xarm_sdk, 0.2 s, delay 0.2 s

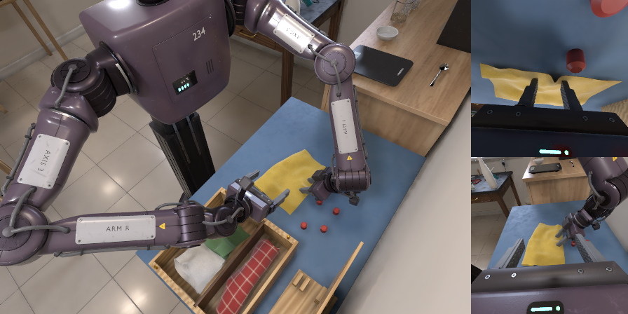R 380 0 225, -9 90 -42, 100 10 0, 91. L 395 172 17, -61 -6 -79, 10 -100 0, 40. Base. Camera 651 -292 901, -48 34 -80, 69 72 -10
right.set_servo_cartesian([379.6, -0.4, 225.0, 179.9, -65.4, 95.8])
right.set_gripper_position(701)
left.set_servo_cartesian([395.5, 172.1, 16.8, -180.0, 37.9, 5.6])
left.set_gripper_position(310)
base.move(0.0, 0.0, 0.0)

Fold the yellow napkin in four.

right.set_servo_cartesian([379.9, -0.4, 225.0, 179.9, -65.4, 95.7])
left.set_servo_cartesian([395.4, 172.8, 13.9, -179.9, 38.0, 5.7])
left.set_gripper_position(264)
